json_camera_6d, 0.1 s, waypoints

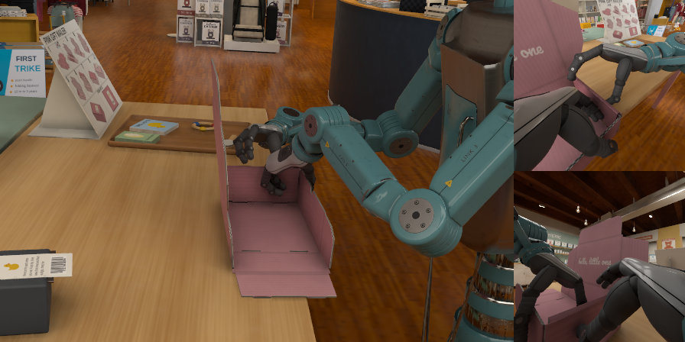R 10 -14 1479, 2 76 -65, -71 -45 -55, 77, tips 14 -6 120, 21 86 125, 4 86 125. L 75 32 1479, 24 64 73, 96 -4 -28, 45, tips 16 -12 125, 18 -69 124, 4 -75 125. Base. Camera 1310, 6 -95 -31
{"right": {"position": [0.010, -0.014, 1.479], "rotation": [0.707, -0.464, -0.533, -0.707, -0.449, -0.547], "gripper": 0.077, "thumb": [0.014, -0.006, 0.120], "index": [0.021, 0.086, 0.125], "middle": [0.004, 0.086, 0.125]}, "left": {"position": [0.075, 0.032, 1.479], "rotation": [0.149, -0.769, 0.622, 0.959, -0.041, -0.280], "gripper": 0.045, "thumb": [0.016, -0.012, 0.125], "index": [0.018, -0.069, 0.124], "middle": [0.004, -0.075, 0.125]}, "base": [0.000, 0.000, 0.000]}

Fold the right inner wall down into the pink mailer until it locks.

{"right": {"position": [0.010, -0.005, 1.476], "rotation": [0.650, -0.497, -0.575, -0.759, -0.378, -0.531], "gripper": 0.076, "thumb": [0.022, -0.004, 0.121], "index": [0.021, 0.086, 0.125], "middle": [0.004, 0.087, 0.125]}, "left": {"position": [0.075, 0.029, 1.483], "rotation": [0.151, -0.775, 0.614, 0.959, -0.036, -0.282], "gripper": 0.045, "thumb": [0.015, -0.017, 0.124], "index": [0.021, -0.076, 0.125], "middle": [0.004, -0.075, 0.125]}, "base": [0.000, 0.000, 0.000]}
